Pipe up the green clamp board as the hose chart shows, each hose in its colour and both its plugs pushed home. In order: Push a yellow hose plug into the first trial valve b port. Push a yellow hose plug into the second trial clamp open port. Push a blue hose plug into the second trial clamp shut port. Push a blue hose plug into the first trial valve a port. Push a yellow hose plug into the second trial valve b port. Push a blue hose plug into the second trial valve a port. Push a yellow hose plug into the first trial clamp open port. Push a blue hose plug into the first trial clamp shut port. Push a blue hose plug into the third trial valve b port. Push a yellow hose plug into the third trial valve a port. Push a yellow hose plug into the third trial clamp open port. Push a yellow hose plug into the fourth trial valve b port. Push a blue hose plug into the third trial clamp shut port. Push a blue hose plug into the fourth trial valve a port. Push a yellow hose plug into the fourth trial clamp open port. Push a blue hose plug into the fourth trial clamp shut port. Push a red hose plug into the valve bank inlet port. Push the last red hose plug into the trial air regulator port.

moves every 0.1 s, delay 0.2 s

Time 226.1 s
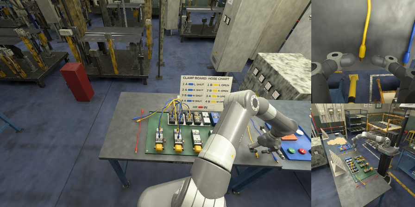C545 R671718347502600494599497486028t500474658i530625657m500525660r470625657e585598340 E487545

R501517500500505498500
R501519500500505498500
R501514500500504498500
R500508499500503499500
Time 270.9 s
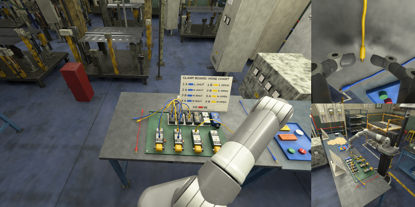C545 R673718370506600500557497582027t500474658i530625657m500524660r470624658e601593324 E487545

hold
R501509500
R502518500
R502519500500499500500
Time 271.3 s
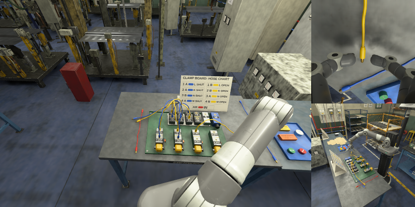C545 R673719370506600500557496582027t500474658i530625657m500524660r470624658e602594324 E487545

R502514500
R500508499
hold
hold
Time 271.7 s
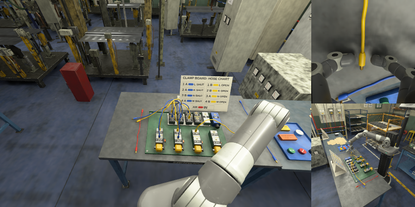C545 R674726370506600500556497583027t500474657i530625657m500524660r470624658e603599325 E487545

Rt500503500m500496500
Rt500504500m500495500
Rm500495500
Rt500503500m500495500
Rt500503500m500495500
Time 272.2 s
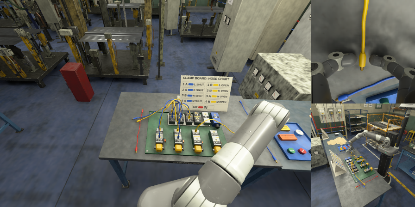C545 R674726370506600500556496583020t500477658i530625657m500520660r470624658e603599324 E487545

Rt500503500m500495500
Rt500503500m500495500
Rt500504500m500495500
Rt500504500m500495500
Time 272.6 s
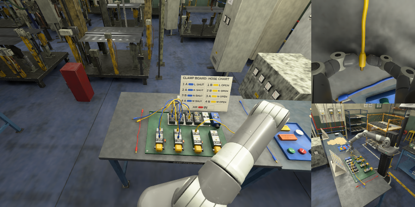C545 R674726370506600500556496583011t500480658i530625657m500514660r470624658e603599324 E487545

Rt500502498i500499501m500495497r500501499
Rt500509494i500496503m500484489r500498502
Rt500515490i500493506m500474481r500494505
Rt500517489i500492506m500473480r500491507
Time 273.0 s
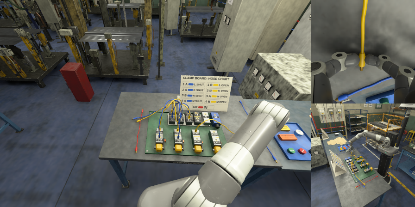C545 R674726370506600500556496583007t500481657i530623658m500512659r470623659e603599324 E487545

Rt500518490i500492506m500472481r500491507
Ri500492506r500492506
Rt500518490i500492505r500494504
Rt500518489i500492505m500471480r500494504
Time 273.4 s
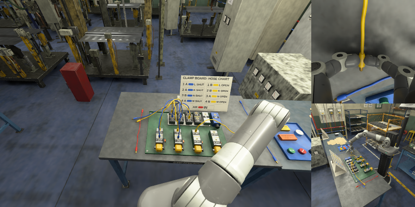C545 R674726370507600501556495583005t500483657i530614666m500511659r470614666e603599324 E487545

Ri500492505
Rt500519489i500492505
Ri500492505
R498502498i500492505
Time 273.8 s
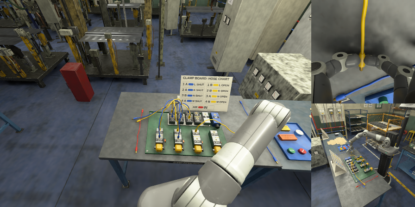C545 R674725370508600502556494583005t500483657i530608669m500511659r470610669e603598324 E487545

R497493498
R496481499i500492504m500470479r500499501
R495468502499501502500
R492458505500502502500i500496501
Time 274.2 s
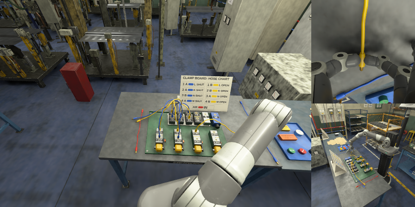C545 R673721370507600501556495583005t500483657i530601674m500511660r470605672e602595324 E487545

R489454509501502503500i500496502
R486455514502503503500
R483458521503504504500
R480461526504504506500
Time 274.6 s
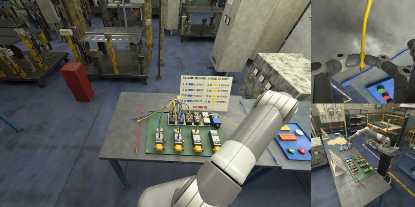C545 R669702374504600503559495580004t500483657i530596676m500511660r470608670e597582322 E487545

R478465530505504507500
R476469531506504508500
R474474532508503509500
R471479533509502510500
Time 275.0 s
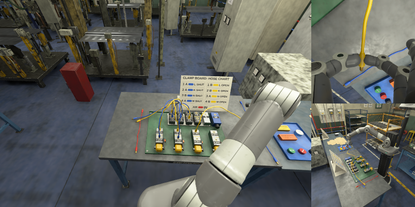C545 R659687387495599511565495576004t500483657i530595677m500511660r470608670e593576322 E487545

R467485532510502511500
R463492531511502511500
R461498528512501511500e506496491
R458503526512501512500
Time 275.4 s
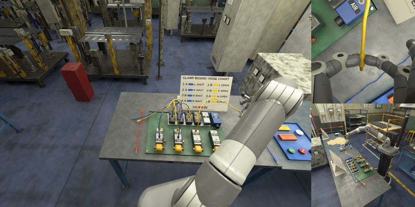C545 R646680400483596523567494574004t500483657i530595677m500511660r470608670e593574321 E487545

R457507523512502512500
R456510521512502511500
R455511519512501511500
R455512518512501511500
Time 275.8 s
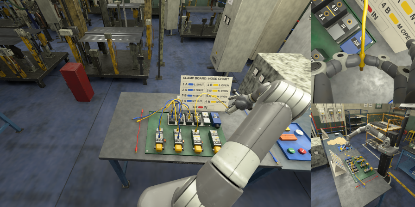C545 R625682413467584542570493571004t500483657i530595677m500511660r470608670e595573317 E487545

R455514518512502511500
R454515518512502511500
R454514517512502510500
R455514516512502510500
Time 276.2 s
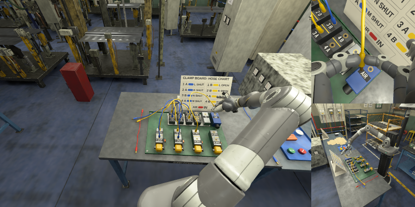C545 R605687422455570556573492568004t500483657i530595677m500511660r470608670e600577315 E487545

R458514516511502509500
R462515515510502508500
R470518511508502507500
R479522507506502505500
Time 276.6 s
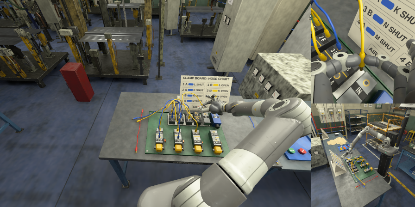C545 R586692430448553567576492565004t500483657i530595677m500511660r470608670e608588312 E487545

R489522504
R495519501502500501500
R498510500
hold
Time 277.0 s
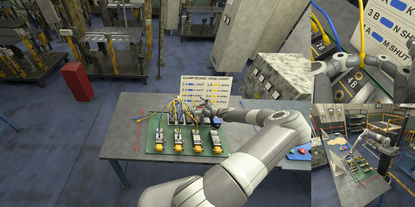C545 R580701432447547571577491564004t500483657i530595677m500511660r470608670e612600312 E487545

hold
hold
hold
R502504496t500518490m500472480
R504507492t500516491m500474482
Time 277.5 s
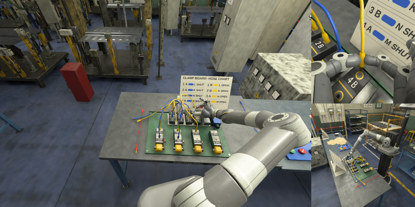C545 R580702432447546571577491563004t500483657i530595677m500511660r470608670e613601312 E487545

R503507494t500515492m500475484
R500506499t500514492m500477485
R499506502
R499505502t500513492m500478486
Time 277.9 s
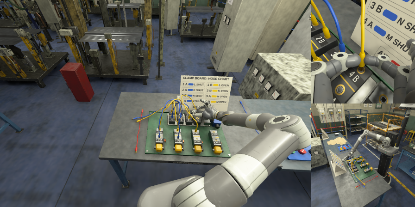C545 R581705430447546571577491563004t500483657i530595677m500511660r470608670e614603311 E487545

Rt500513493
Rm500479487
hold
Rt500512493
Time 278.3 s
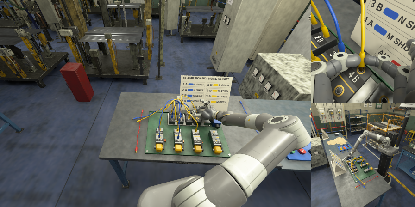C545 R581705431447546571577491563004t500483657i530595677m500511660r470608670e614604312 E487545

hold
hold
hold
hold
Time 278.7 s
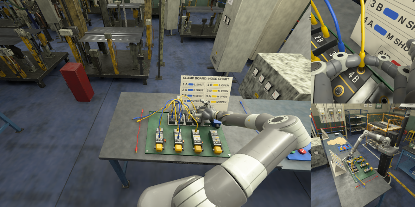C545 R581705431447546571577491563005t500483657i530595677m500511660r470608670e614604311 E487545

hold
hold
hold
hold
hold
